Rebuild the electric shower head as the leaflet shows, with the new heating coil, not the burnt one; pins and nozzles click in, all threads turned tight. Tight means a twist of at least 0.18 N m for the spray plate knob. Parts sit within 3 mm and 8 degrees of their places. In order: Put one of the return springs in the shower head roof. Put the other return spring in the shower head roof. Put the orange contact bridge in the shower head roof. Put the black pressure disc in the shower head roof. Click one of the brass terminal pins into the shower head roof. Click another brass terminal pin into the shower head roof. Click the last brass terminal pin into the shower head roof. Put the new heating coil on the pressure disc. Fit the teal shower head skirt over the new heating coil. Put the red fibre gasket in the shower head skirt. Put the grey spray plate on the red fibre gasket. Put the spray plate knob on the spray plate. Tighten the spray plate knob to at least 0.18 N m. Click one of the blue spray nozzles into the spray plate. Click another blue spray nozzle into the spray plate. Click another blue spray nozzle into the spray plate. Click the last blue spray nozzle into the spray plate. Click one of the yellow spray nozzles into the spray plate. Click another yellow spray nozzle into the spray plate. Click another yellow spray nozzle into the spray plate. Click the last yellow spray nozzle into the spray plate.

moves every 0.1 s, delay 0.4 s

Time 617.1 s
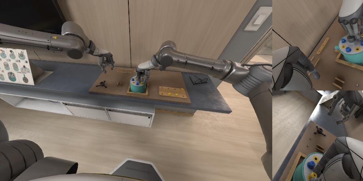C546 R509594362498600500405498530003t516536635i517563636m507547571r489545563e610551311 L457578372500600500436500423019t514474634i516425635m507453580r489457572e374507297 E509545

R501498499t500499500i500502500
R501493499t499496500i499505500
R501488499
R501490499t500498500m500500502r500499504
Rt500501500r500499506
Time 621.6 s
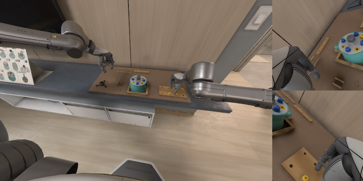C546 R558602353500600502490498600016t515528634i517572635m507547580r489544571e640555283 L457577372500600500436499423019t514474634i516425635m507453580r489457572e374507297 E509545

hold
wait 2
R497509498
R493518497
R494521498
R498516499
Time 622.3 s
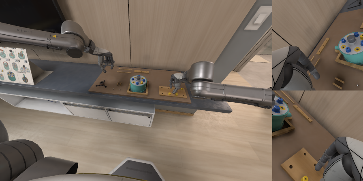C546 R558602353500600502491498600016t515528634i517572635m507547580r489544571e640555283 L457577372500600500436499423019t514474634i516425635m507453580r489457572e374507297 E509545

R500508499
hold
hold
Ri500501500
Rt500501500i499500500
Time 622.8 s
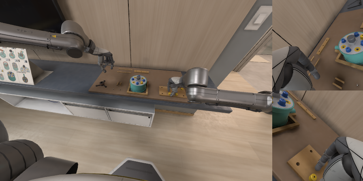C546 R556609353500600502490498600016t515528634i517572635m507547580r489544571e638561284 L457577372500600500436499423019t514474634i516425635m507453580r489457572e374507297 E509545

Rt501504500i500497500
hold
Rt500504500i500496500
Rt500503500i500496500
Rt500503500i500495500
Rt500503500i500495500
Rt501503501i501494500
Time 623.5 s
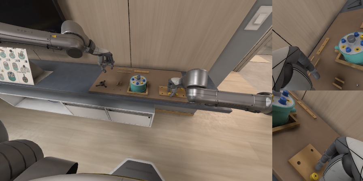C546 R556610353500600502490498600012t515531634i516572635m507547580r489544571e638561284 L457577372500600500436499423019t514474634i516425635m507453580r489457572e374507297 E509545

Ri501494500
Rt500499500i501493500
Ri501493500
Rt500503499i500496499
Rt501509498i501493497m500500499r500500499
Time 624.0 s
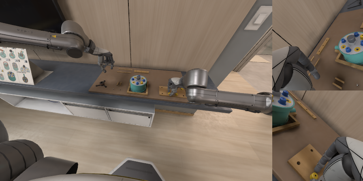C546 R556609353500600503491497600006t516535634i516568636m507547580r489544571e638561284 L457577372500600500436499423019t514474634i516425635m507453580r489457572e374507297 E509545

Rt502514497i502490496m500500496r500500497
Rt501514496i502487495r500500497
R500498499t501513496m500500497r500500497
R500496499t501513496m500500497r500500497
R500493499t501512496m500500497r500500497
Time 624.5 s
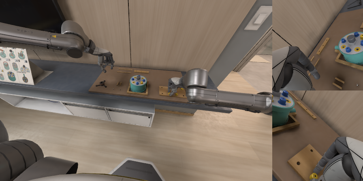C546 R556609353500600503491497600003t516536634i517563636m507547580r489544571e639561284 L457577372500600500436499423019t514474634i516425635m507453580r489457572e374507297 E509545

R499490499500501500500t501512496m500500497r500500497
R491483501t501512496m500500497r500501497
R480477503500502500500t501513497m500500497r500501497
R468473506500504500500t501513497m500500497r500501497
R459470508500506500500t501513496m500500497r500501498
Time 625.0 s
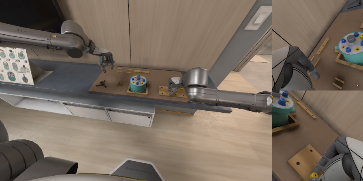C546 R556608352500600502491498600002t516537634i517563636m507548575r489544566e638560284 L457577372500600500436499423019t514474634i516425635m507453580r489457572e374507297 E509545

R456469508500507500500t501513496m500500497e461483541
R456469508500507500500t501513496m500501498r500502499
R456469508500507500500t501513496
R456470507500508500500t501513496
R456470508501508500500t501513496
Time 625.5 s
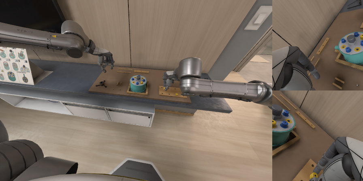C546 R545597355500600502496498600002t516537635i517563636m507548570r489545561e629556296 L457577372500600500436499423019t514474634i516425635m507453580r489457572e374507297 E509545

R455472508501508500500t501513496e450477526
R454474508500508500500t501513496e450464521
R454478508500508500500t501513496e449457516
R456491508501508500500t501513496e451465512
R461509507501508500500t501513496
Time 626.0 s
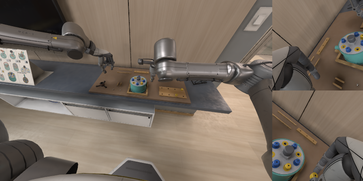C546 R522583359500600502510498599002t516537634i517563636m507549568r489547560e606548314 L457578372500600500436499423019t514474634i516425635m507453580r489457572e374507297 E509545

R476526504500506500500t501513496
R491537501500505501500t501513496
R501536499501503501500t501513496
R502527499501502501500t501513496
R501514498t501513496
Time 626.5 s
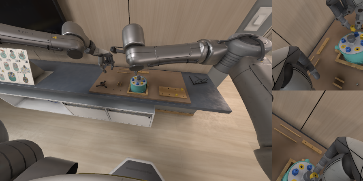C546 R497578364501600502526498597002t516537634i517563636m507549568r489547560e578533323 L457578372500600500436500423019t514474634i516425635m507453580r489457572e374507297 E509545

Rt501513496
Rt501513496
R501499499t501513496
Rt501513496
Rt501513496
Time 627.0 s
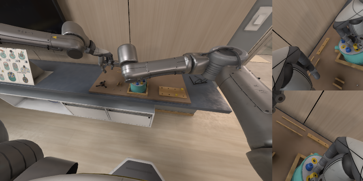C546 R496592364501600502530498595002t516537634i517563636m507549568r489547560e577541324 L457578372500600500436500423019t514474634i516425635m507453580r489457572e374507297 E509545

Rt501513496
Rt501513496
Rt501513496
Rt501513496
Rt500513496
Rt500513496
R502500499500500499500t500513496
R502503499t500513496
R501505499500500499500t500513496
R501505499t500513496
R501503499t500513496
Rt500513496
Rt500513496
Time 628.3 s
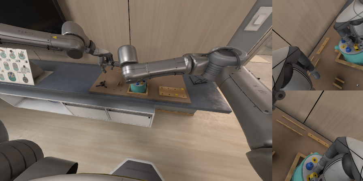C546 R497593364501600502530498595003t516537634i517563636m507549568r489547560e577542324 L457578372500600500436500423019t514474634i516425635m507453580r489457572e374507297 E509545

Rt500513496
Rt500513496
Rt500507498i501494498
Rt500501500i500499500
R501499499500499500500t500499500i500501500
Re499498500
Rt500499500i500501500
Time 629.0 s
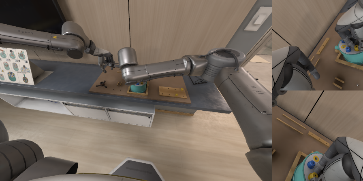C546 R497594364502600502530498595003t516537634i517563636m507549568r489547560e577543324 L457578372500600500436500423019t514474634i516425635m507453580r489457572e374507297 E509545

hold
R501496499t499496499i499504499
R501490499500501500500
R501488499t500498500m500500502r500499503
R500492499m500498507r500499505
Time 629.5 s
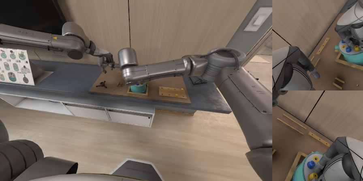C546 R497595364502600502529498596006t516535635i517565636m507549568r489547560e577543324 L457578372500600500436500423019t514474634i516425635m507453580r489457572e374507297 E509545

Rt500501500m500499505r500499506
Rm500497505r500499506
Rm499498504r500498505
R501499499499499501500t500504500i500498500m499500506r500498504
R502500500499497502500i501496500
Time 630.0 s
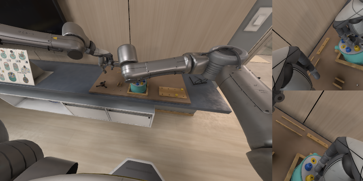C546 R497591364502600502530498595010t515532634i516569635m507547573r489546565e577541324 L457578372500600500436500423019t514474634i516425635m507453580r489457572e374507297 E509545

R502500500499497502500t501504500m500502503
Rt500504500i500496500
R500500499t501504500i500496500
R500501499t501504500
R501504499t500504500i500496500
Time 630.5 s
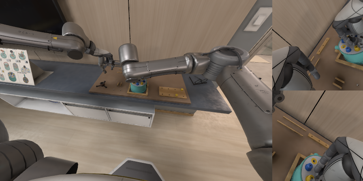C546 R497592365501600500527499596005t516535634i517566635m507546580r489543571e578541323 L457578372500600500436500423019t514474634i516425635m507453580r489457572e374507297 E509545

R501509499t500504500i500496500
R501513499t501504500i501496500
R501516499i501495500
R501518500t501504500i500501500
Rt500503499i500495498m500500499
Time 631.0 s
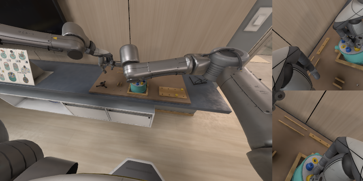C546 R497593365500600500527500596000t517541634i517561635m507547580r489543571e579542323 L457578372500600500436500423019t514474634i516425635m507453580r489457572e374507297 E509545

Rt500505498i501491497m500500497r500500498
Rt500505498m500500496r500500497
Rt500505498r500500497
R502510500t500504499i501494498
R502498500t499496500i500502499m500500501r500500501e498495500
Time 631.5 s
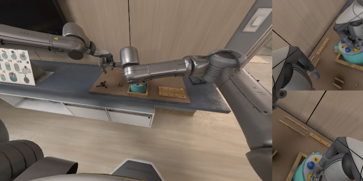C545 R497594366499600501527499596000t517544634i517561636m507547580r489543571e578544325 L457578373500600500436500423019t514474634i516425635m507453580r489457572e374508299 E509545

R501484500t498488501i499510500m500500502r500500503e499486499 Le500502500
R501469499t498486501i499513500m500500502r500500503e500478498
R510464495501499500500i499511500m500500502r500500502e508480496
R527470492m500500502e527485492
R543487490500498500500
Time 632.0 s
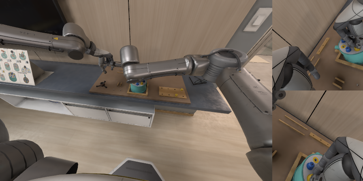C546 R497593365500600499527501596000t517541633i518560635m507547577r489543569e579543324 L457579372500600499436499423019t514474634i516425635m507453580r489457572e374508297 E509545

R551500489500498500500
R552509489500498499500
R551512489500498499500
R550514489e548509476
R551516488500498500500e547509472
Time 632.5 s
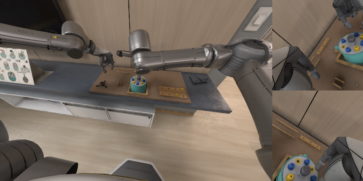C546 R511581362500600501524499597015t515528634i516573635m507547580r489543571e593535319 L457578372500600500436500423019t514474634i516425635m507453580r489457572e374507297 E509545

R551517488500498500500e546510469
R551516489500498500500e545511466
R550516489500498500500e541511464
R550517489e540509461
R549518489500498500500e536506459
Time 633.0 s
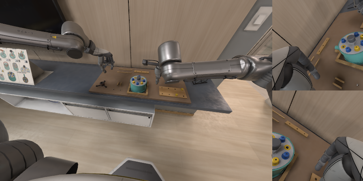C546 R537588357500600502521498598016t515528634i516573635m507547580r489543571e618540305 L457578372500600500436500423019t514474634i516425635m507453580r489457572e374507297 E509545

R547518490
R539516491
R527515493
R515512496500499499500
R506506499
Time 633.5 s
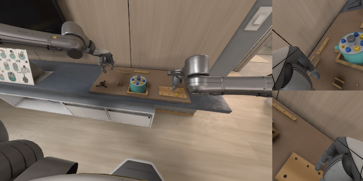C546 R562597352500600502518498598016t515528634i516573635m507547580r489543571e638543285 L457577372500600500436499423019t514474634i516425635m507453580r489457572e374507297 E509545

hold
hold
hold
hold
hold
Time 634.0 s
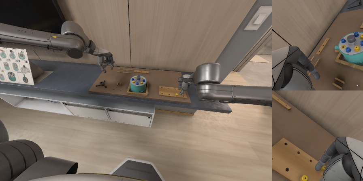C546 R570602350501600502517498599016t515528634i516573635m507547580r489543571e643545278 L457577372500600500436499423019t514474634i516425635m507453580r489457572e374507297 E509545

R499499499
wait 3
R496510500
R493519500
R494521499
R498515499501501500500
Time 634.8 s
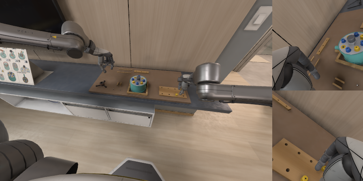C546 R570602350501600502517498599016t515528634i516573635m507547580r489543571e643545279 L457577372500600500436499423019t514474634i516425635m507453580r489457572e374507297 E509545

R500508499
hold
hold
Rt501503500
Rt501506500i500496500
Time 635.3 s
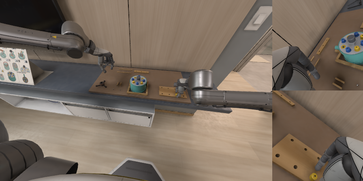C546 R568610351501600502517498598016t515528634i516573635m507547580r489543571e641551281 L457577372500600500436499423019t514474634i516425635m507453580r489457572e374507297 E509545

Rt501506500
Rt501505500i500496500
Rt501505500i500496500
Rt501504500i500495500
Rt501505500
Rt500499500i501495500
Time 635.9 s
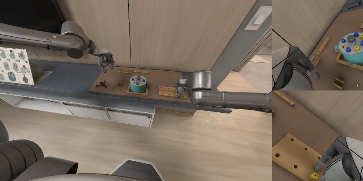C546 R568610351501600502517498598009t516534634i517570635m507547580r489543571e641552281 L457577372500600500436499423019t514474634i516425635m507453580r489457572e374507297 E509545

Ri501495500
Rt500502499i500498499
Rt501509498i500496498m500500499
Rt502514496i501492497m500500496r500500497
R500499499t502515496i502488497
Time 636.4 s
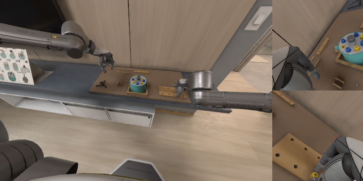C546 R568610351501600502517498598003t516537635i517566636m507547580r489543571e641552281 L457577372500600500436499423019t514474634i516425635m507453580r489457572e374507297 E509545

R500497499t501514496m500500497r500500497
R501495500t501511497i502490497m500500497r500500497
R501492500t501507498i501493498m500500497r500500497
R498490500t501506498i501495498m500500497r500500497
R490485503m500500497r500501498
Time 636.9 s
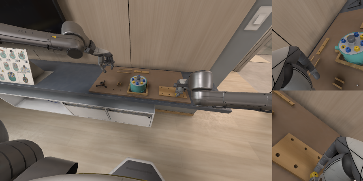C546 R568610351501600502517498598001t517539634i517565635m507548577r489543569e641552281 L457577372500600500436499423019t514474634i516425635m507453580r489457572e374507297 E509545

R479480507t501506498e487489521
R468475512r500502499
R460473515500499500500
R456473516
R456472517
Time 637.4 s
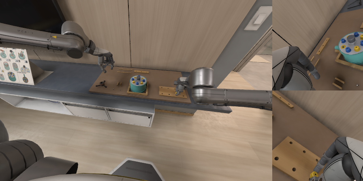C546 R565605352500600502518498598002t517539634i517565636m507548572r489544564e639548284 L456577372500600500436499423019t514474634i516425635m507453580r489457572e374507297 E509545

R456473516e463485534
R456473516e459483532
R456473516i500493498e459484529
R456473517i500494499
R456475517
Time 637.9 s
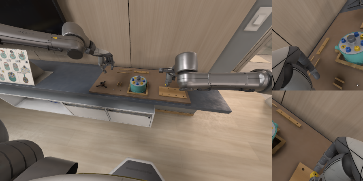C546 R545592360500600502517498599002t517538634i517565635m507548572r489546563e622543302 L457578372500600500436499423019t514474634i516425635m507453580r489457572e374508297 E509545

R456477517i501494498
R454479517
R454483517i501493498e453490517
R456496516t501508498i501492498e454497515
R462511515t501509498i501491498m500500498r500500499e461505512
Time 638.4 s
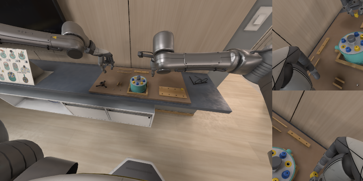C546 R524580368501600502517498599002t517538634i517566636m507548571r489546563e605536313 L457578372500600500436499423019t514474634i516425635m507453580r489457572e374507297 E509545

R477528509t501510497i501490497m500501497r500501498
R492538503t501511497i502488496r500501498
R501537499t501512496r500501498
R502528498t501509497i501491497m500500499
R501514499t501506498i501495498m500499500r500499500
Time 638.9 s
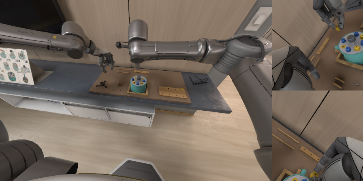C546 R500577377501600501517498599001t517539634i517565636m507548570r489546563e580534322 L457578372500600500436500423019t514474634i516425635m507453580r489457572e374507297 E509545

R501505499m500499501r500499501
Rm500499502r500499502
Rm500500502
hold
hold
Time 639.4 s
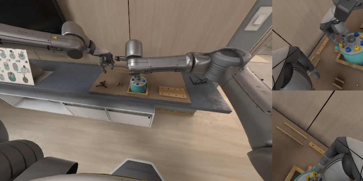C546 R499592378501600502517498599002t517538634i517565635m507548569r489546561e580542323 L457578372500600500436500423019t514474634i516425635m507453580r489457572e374507297 E509545

R502499499
hold
R502499498
hold
hold
hold
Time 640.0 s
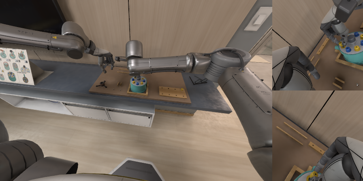C546 R499592378500600502517498599002t517539634i517566635m507548571r489546563e580542323 L457578372500600500436500423019t514474634i516425635m507453580r489457572e374507297 E509545

R500501498
R500504497501500501500
R501506497
R501505498
hold
hold
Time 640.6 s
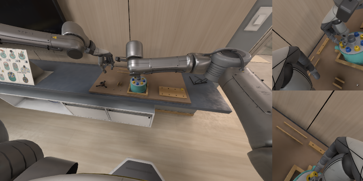C546 R499592377500600502517498599002t517539634i517566635m507548571r489546563e581543323 L457578372500600500436500423019t514474634i516425635m507453580r489457572e374507297 E509545

R501499499
hold
Rt501504499i501495499m500500501r500500501
Rt500501500i500498500
Rt500499500i500501500m500500499r500500499
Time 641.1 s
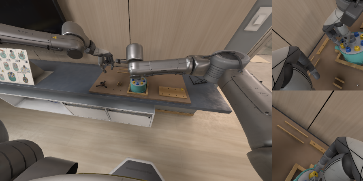C546 R499594377500600503517497599002t517539634i517566635m507548571r489546563e581544323 L457578372500600500436500423019t514474634i516425635m507453580r489457572e374507297 E509545

Rm500500499r500500499
Rt500499500
Ri500501500
R501498499t500498500i500503500
R501493499
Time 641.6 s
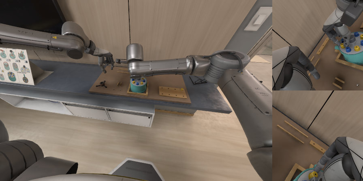C546 R499594377500600503517497599004t516537634i517567636m507548570r489546562e581544323 L457578372500600500436500423019t514474634i516425635m507453580r489457572e374507297 E509545

R501488498t499497500i499501500m500500502r500499503
R500489498i499499500m500498504r500499505
Rt500498500m500497505r500499506
Rm500498504r500499505
hold
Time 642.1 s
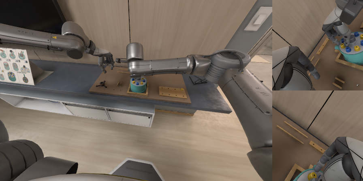C546 R499593377500600503517497599007t516535634i517570635m507548570r489546563e581544323 L457578372500600500436499423019t514474634i516425635m507453580r489457572e374507297 E509545

Rt500502500i500498500m499502505r500499502
R501499501498499500500t501505500i501495500
R501500503497497500500t501505500i501495500r500500501
R501500503t501505500i501494500
Rt501504500i500495500
